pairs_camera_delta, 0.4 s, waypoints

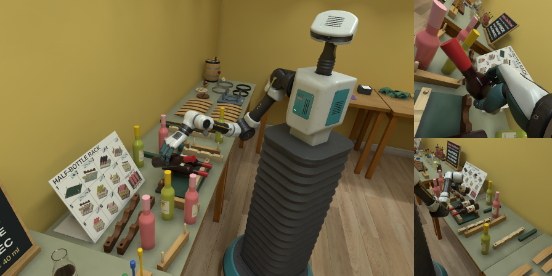R -165 105 1264, -27 90 34, -57 14 -81, 50, tips 15 14 124, 20 79 125, 4 80 126, -12 78 122, -27 88 110. Base. Camera 902, 7 -87 -48

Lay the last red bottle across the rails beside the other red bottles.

position x=+16 y=+38 z=+49 rotation rx=+20.2 ry=-14.6 rz=+4.3 grip=-15 thumb thumb_x=+1 thumb_y=+35 thumb_z=-10 index index_x=+0 index_y=-19 index_z=-3 middle middle_x=+0 middle_y=-11 middle_z=-2 ring ring_x=+0 ring_y=-5 ring_z=-1 little little_x=+0 little_y=+0 little_z=+0 | base forward=+0 left=+0 turn_left=+0.0
